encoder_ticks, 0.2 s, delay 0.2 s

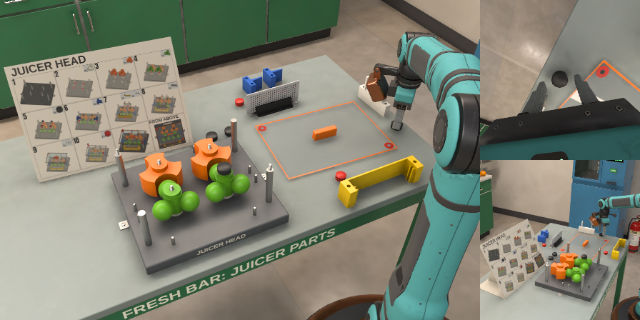R joints 36 -2 113 0 69 -78, 506 -324 37, 0 0 -100, -66 75 0, 55. Base. Camera -253 559 884, 66 -32 -68, -45 -89 -1
2459,2020,3338,2048,2831,1166,55,0,0,2048

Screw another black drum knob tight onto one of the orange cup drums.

2458,2027,3355,2048,2810,1168,17,0,0,2048
